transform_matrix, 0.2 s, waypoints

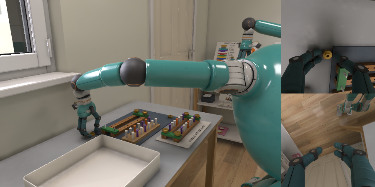R 347 -348 245, 0 0 -100, 0 100 0, 30, tips 0 -24 145, 12 23 147, -12 23 147. L 536 560 20, 5 -16 -99, 31 -94 16, 33, tips 0 26 145, 12 -24 146, -12 -25 146. Base. Camera -333 922 445, 78 -57 -27, -60 -80 -2
right matrix: -1.000 0.001 0.000 0.347 0.001 1.000 0.000 -0.348 0.000 0.000 -1.000 0.245; gripper: 0.030; thumb: 0.000 -0.024 0.145; index: 0.012 0.023 0.147; middle: -0.012 0.023 0.147
left matrix: 0.948 0.313 0.050 0.536 0.317 -0.935 -0.157 0.560 -0.002 0.165 -0.986 0.020; gripper: 0.033; thumb: 0.000 0.026 0.145; index: 0.012 -0.024 0.146; middle: -0.012 -0.025 0.146
base: 0.000 0.000 0.000

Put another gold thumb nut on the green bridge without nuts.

right matrix: -1.000 0.001 0.000 0.348 0.001 1.000 0.000 -0.348 0.000 0.000 -1.000 0.245; index: 0.012 0.023 0.146; middle: -0.012 0.023 0.146
left matrix: 0.948 0.315 0.047 0.538 0.319 -0.937 -0.146 0.552 -0.001 0.153 -0.988 0.020; index: 0.012 -0.025 0.146
